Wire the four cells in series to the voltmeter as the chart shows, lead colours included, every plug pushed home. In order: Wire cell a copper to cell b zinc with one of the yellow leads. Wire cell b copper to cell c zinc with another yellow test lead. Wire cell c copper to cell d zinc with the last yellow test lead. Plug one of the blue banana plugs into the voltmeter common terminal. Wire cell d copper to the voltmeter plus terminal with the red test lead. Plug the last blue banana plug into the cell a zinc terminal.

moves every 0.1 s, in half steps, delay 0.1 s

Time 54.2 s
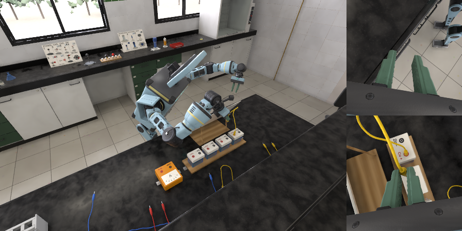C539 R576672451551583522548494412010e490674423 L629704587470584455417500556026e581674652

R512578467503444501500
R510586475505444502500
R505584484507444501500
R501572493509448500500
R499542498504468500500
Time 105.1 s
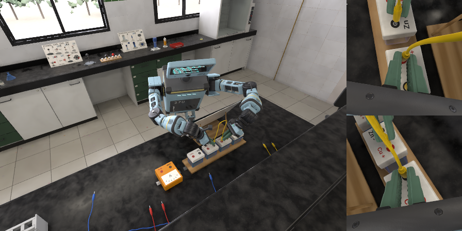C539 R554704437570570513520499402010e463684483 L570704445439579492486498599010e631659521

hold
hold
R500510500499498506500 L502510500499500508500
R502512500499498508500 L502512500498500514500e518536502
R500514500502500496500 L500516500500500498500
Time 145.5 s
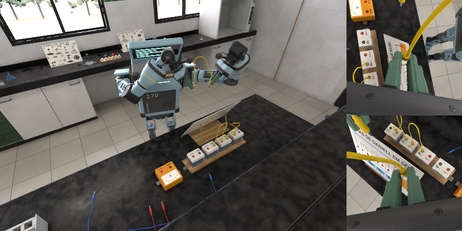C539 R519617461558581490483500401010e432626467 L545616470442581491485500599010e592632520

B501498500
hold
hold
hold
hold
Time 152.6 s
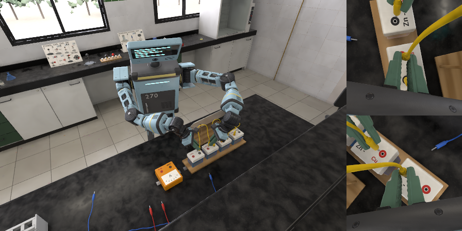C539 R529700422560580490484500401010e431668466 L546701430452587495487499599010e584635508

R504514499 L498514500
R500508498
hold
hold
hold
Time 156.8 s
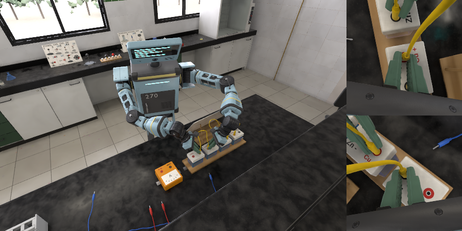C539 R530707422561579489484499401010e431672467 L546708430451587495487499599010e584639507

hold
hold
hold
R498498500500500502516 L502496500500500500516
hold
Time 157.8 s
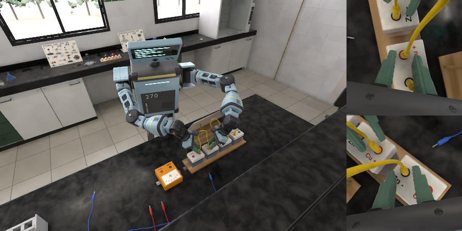C539 R526701423559580489484499401026e427671465 L549702431451587495487499599026e585636509

R428420518508500514500e450456473 L548412504496498497500
R419420522511502520500 L545408496489494496500
R410422525511504520500 L542402481475486492500e519454540
R402430527509504516500 L534400469469482491500e514452537
R397432531506506511500 L529396462473484491500e502460523
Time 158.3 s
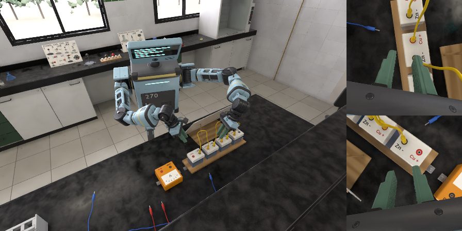C539 R501678429546588493480503402026e411661458 L561673426459587473477518596026e589625518

R394434534505506509500 L523392463479488492500e490458510
R394442536503508509500 L517396473485490493500
R396442539501510506500 L508390491
R395446543501510504500 L495396519500500500500
R393450544500512502500e409476508 L479414549510506504500e491462517
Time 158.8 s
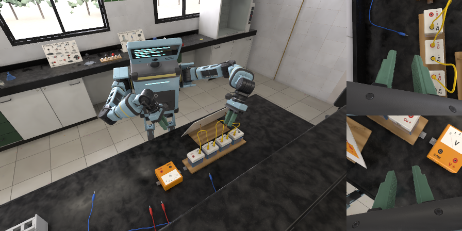C539 R472662439541591489471502404026e390656457 L563645425463586465473526593026e586615520

R393452544498516500500e396462516 L466438577521512508500e498468524
R397458545498520498500e398468525 L459468594531518509500e504482521
R401466545497524495500 L458494598536522512500e509496518
R411474543497528493500 L467518586530518511500
R422482539497530493500 L477542563517510505500
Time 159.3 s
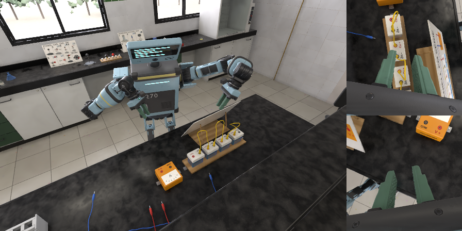C539 R448653449541588478453499412026e364650464 L553639446452588491485502599026e587611526

R446488529497524493500 L485540540
R475494516 L493522519
L497506504502500502500
hold
R500502498
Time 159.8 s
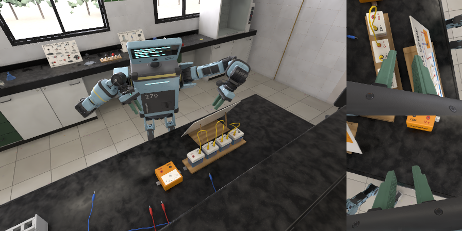C539 R441651453541587472444500417026e357650467 L551645451451587494487499599026e591614529

R500500500500502500500
hold
B500500504
B500501512
B500501522
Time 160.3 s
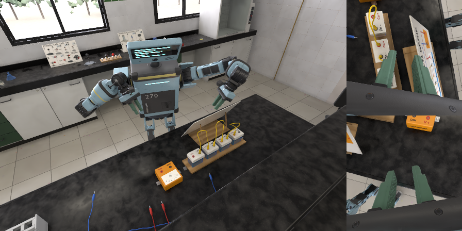C539 R443651453542587472445500416026e358650466 L554645453451587493484499599026e591614531

B500501531
B500502538
B500502546
B500502553
B500503560
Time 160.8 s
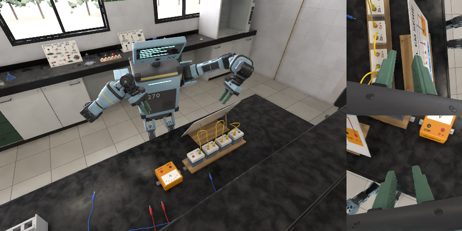C539 R462651452545587480460500408026e374650452 L571645471453587485468499595026e594614552

B500503566
B500503571
B500503575
B500504578
B499504581
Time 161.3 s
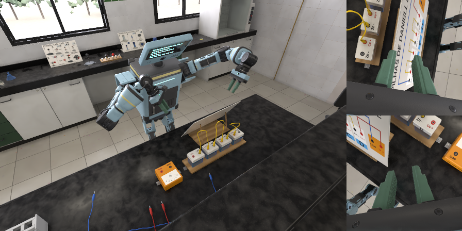C539 R489651456549587492484500401026e407650433 L590645501458587474446499584026e592614589

B499504582
B500503582
B500503582
B500503581
B500504578
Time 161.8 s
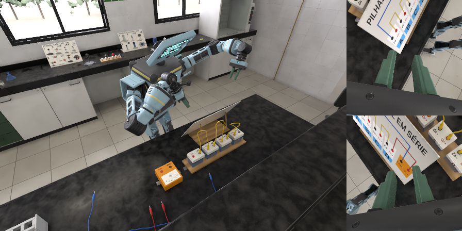C539 R523652472549587508517500402026e449650424 L603645549469587461421499561026e578614629

B500504574
B500503570
B500503565
B500503558
B500502552
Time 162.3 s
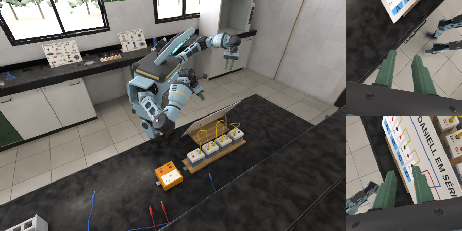C539 R543651491545587520541500409026e485650426 L602645585480587455408499540026e558614657

B500502545
L500500500 B500502537
B500501528
B500500520
B500500511
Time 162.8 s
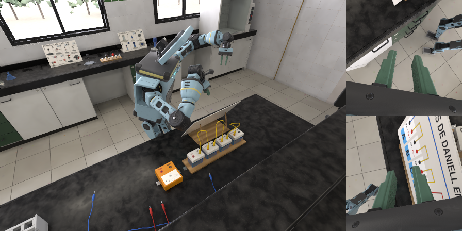C539 R551651501543587525551500414026e502650431 L599645601485587453404499530026e545614669

hold
hold
R505472464505508503508e475480484
R512448427510518506500e453464469
R514450403517532508500e441472466
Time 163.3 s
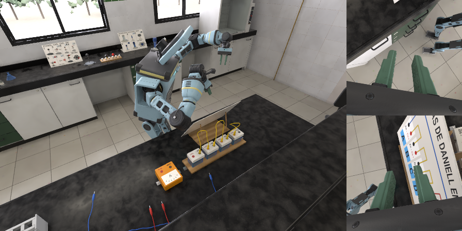C539 R552646494543587525545504411034e498646428 L599645601485587453404499529026e544613669

R512472396520540511500
R512486387522544513500
R510500382521544515500
R507512378519542516500
R504522379519540516500
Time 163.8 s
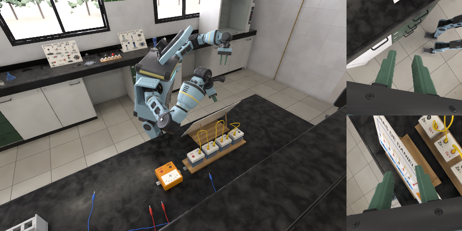C539 R555643464541588525507525403034e483646420 L599645601485587453404499529026e544614669

R502534382517540518500
R499544386515540519500
R496554391513540519500
R495562394513540519500
R492570399512540522500
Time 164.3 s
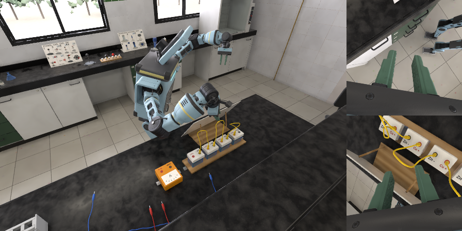C539 R555657431534591524462537415034e473650417 L599645601485587453404499529026e544614669

R490578406510540522500
R487584410510540522500e481508497
R485590417510540522500
R482594424509542525500
R484600432507542527500
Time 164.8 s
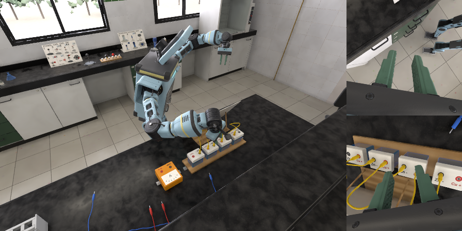C539 R551679410523595522429532437034e469653417 L599645601485587453404499529026e544613669

R485600442505542528500
R482600449505542528500
R483596459503542528500
R486592469503542528500
R489584480501540529500
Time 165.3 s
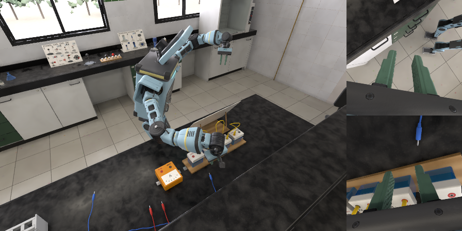C539 R547705397506598521405512471034e475660419 L599645601485587453404499529026e544613669

R491572488500534525500
R495542495500520515500
hold
R500498500
hold
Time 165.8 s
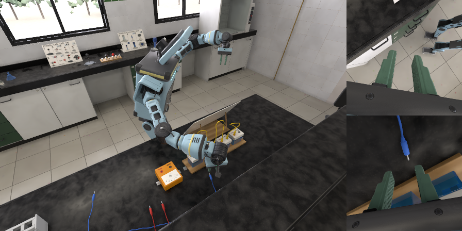C539 R545715396498598521401500487034e479663421 L599645601485587453404499529026e544613669

hold
hold
R502500499
R502500501
R502500501
hold
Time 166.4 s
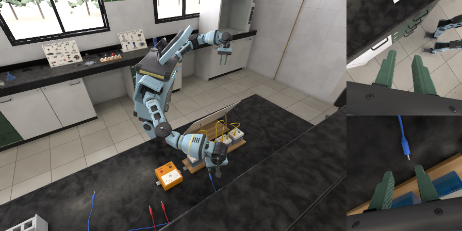C539 R546715396498598521401500487034e479663421 L599645601485587453404499529026e544613669

hold
R497524497e498502499
R492548494500498500500e498510501
R490560492501496502500e499516504
R492556494498496501500
R494552493
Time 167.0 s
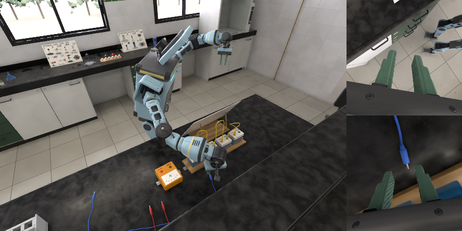C539 R544724395497598521401500485034e479666421 L599645601485587453404499529026e544614669

R498540494
R499526496
R499516496
R499506498500500500500
R500504500
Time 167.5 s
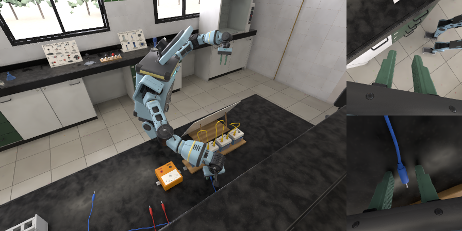C539 R544732394497598520401500485034e480668422 L599645601485587453404499529026e544614669

hold
hold
R500504500500500500466
hold
hold
hold
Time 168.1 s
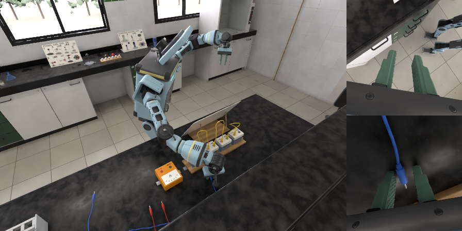C539 R543732393496598520401499485013e480668422 L598645601485587453404499529026e544614669

hold
hold
R502490501
R502464501502502499500
R498448499500516500500
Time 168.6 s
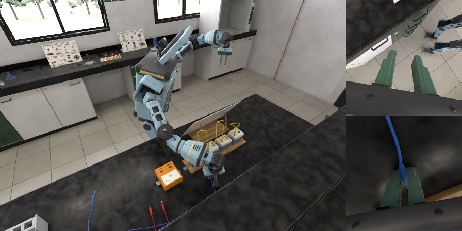C539 R544729394497598520401500485010e480667422 L599645601485587453404499529026e544614669

R487452497500534500500
R481468497501546502500
R483480498502550501500
R491492498502550499500
R498502499500550500500
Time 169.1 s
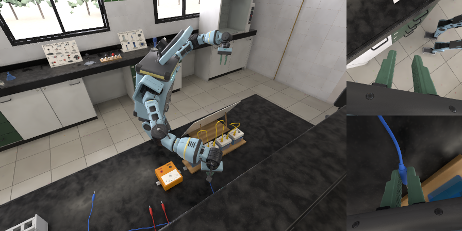C539 R541721393503598520402499521010e471664419 L598645601485587453404499529026e544614669

R504510499500552500500
R506516500500552500500
R508522500499550498500
R510528499499550498500
R508534498499542498500e492502500
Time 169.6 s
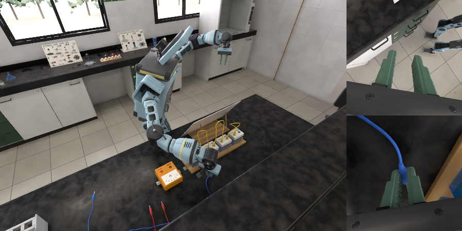C539 R542726393513598515426500567010e466665418 L599645601485587453404499529026e544614669

R504542499500524500500
R500538500500510500500
hold
R500506500
hold
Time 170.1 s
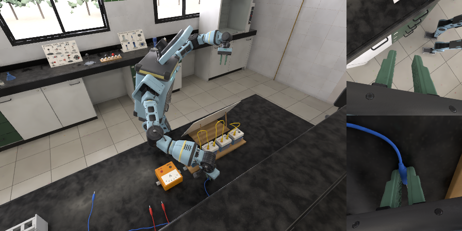C539 R543732393515598513434500575010e466666418 L599645601485587453404499529026e544613669

hold
R500506500500500500510
R500506500500500500505
hold
hold
hold
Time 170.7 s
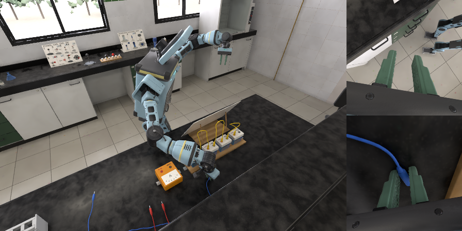C539 R542732393515598513435500576016e466666418 L598645601485587453404499529026e544613669

hold
R502506499508498492500
R502504499521498476500
R500502500528500466500
R499502498530500463500
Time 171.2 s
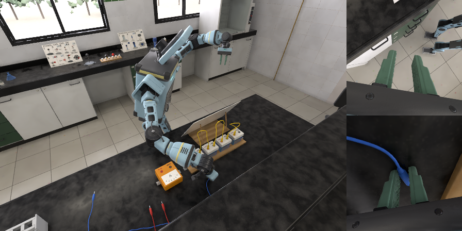C539 R543732393532590529435499576016e462667418 L598645601485587453404499529026e544613669

R499502498530500463500
R499502498530500463500
R499504498530498463500
R502504499531498461500
R502506501523500471500
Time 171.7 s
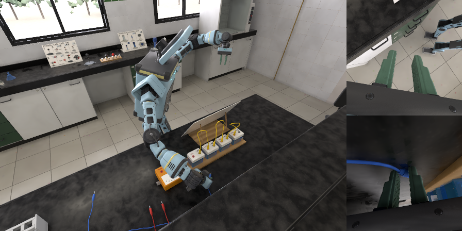C539 R543731393557565550434499575015e462674420 L598645601485587453404499529026e544613669

R503508503511500487500
hold
hold
hold
R507508504498498501505
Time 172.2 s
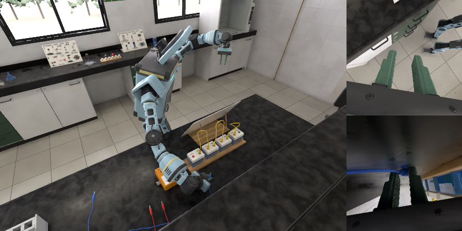C539 R543731393561558554434499576015e464676421 L598645601485587453404499529026e544613669

R513508509
R511508512
hold
hold
hold
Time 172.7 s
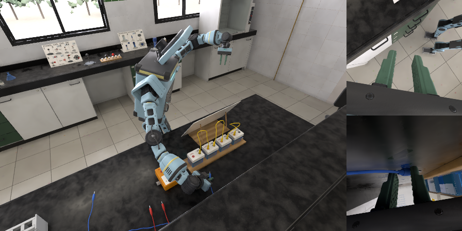C539 R544731394561558553434500575020e464676421 L598645601485587453404499529026e544613669

R506508507
hold
hold
hold
R503494503498500501520
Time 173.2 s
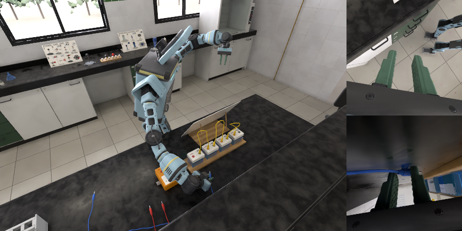C539 R544731394561558553434500575022e464676421 L598645601485587453404499529026e544613669

R501480504498498501500
R504474507495488503500
R505480511490476509500
R502484508487472512500
R494484500487474512500
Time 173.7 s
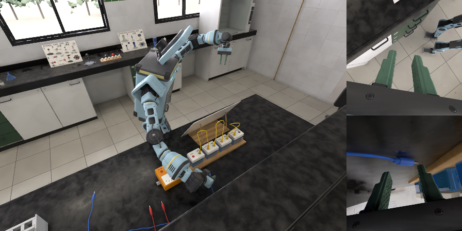C539 R545726396550565557424501565040e468673421 L599644601485587453404499529026e544613669

R493490498492484508500
hold
hold
hold
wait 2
R493496498510514491500
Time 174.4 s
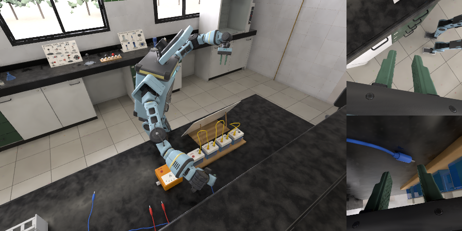C539 R544724395543569558420500560040e471672421 L599645601485587453404499529026e544613669

R488496495520528482500
R496522499515524486500
R509550510507510494500e502524508
R513542511e514516507
hold
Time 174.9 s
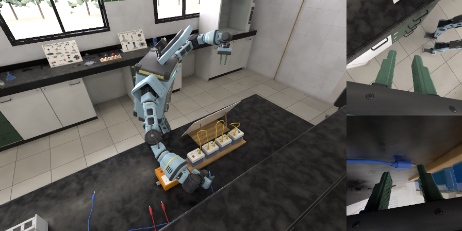C539 R544730396557559557429500571040e465676421 L598645601485587453404499529026e544614669

hold
hold
R502504501500500500460
hold
R502504499
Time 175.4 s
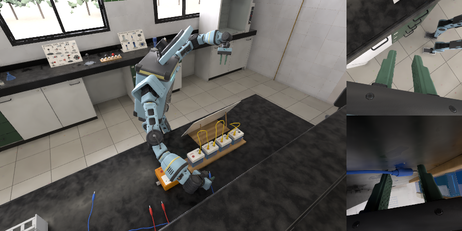C539 R544731397557558558429499571030e465676421 L598645601485587453404499529026e544614669

hold
hold
hold
R501498498499500498500
R501470498497498495500
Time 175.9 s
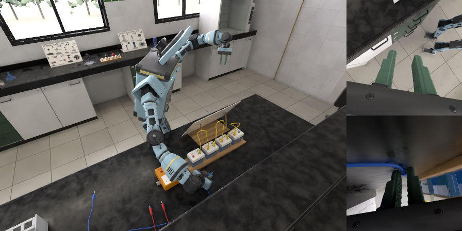C539 R544730397558558558429500570010e465676421 L599645601485587453404499529026e544614669

R499440496493496487500
R493436496485492473500
R486454495477488460500
R483462492472486456500
R481464491468486457500
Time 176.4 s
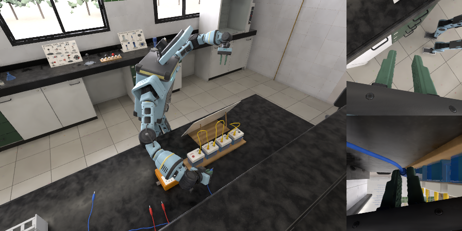C539 R542717395567550554428530562010e452670418 L599645601485587453404499529026e544614669

R475466492467486459500
R471468491466488463500
R473476493472492472500
R481484497480494480500e471474501
R485488498484496486500e481482499
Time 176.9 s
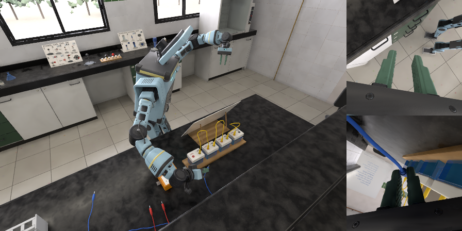C539 R536710394577542549437565543010e442662417 L598645601485587453404499529026e544614669

R485490498484496488500e480488501
R483488498484496488500e476496504
R481492499484496486500e473506507
R479488499482496486500e466518511
R477490498480496487500e463532516
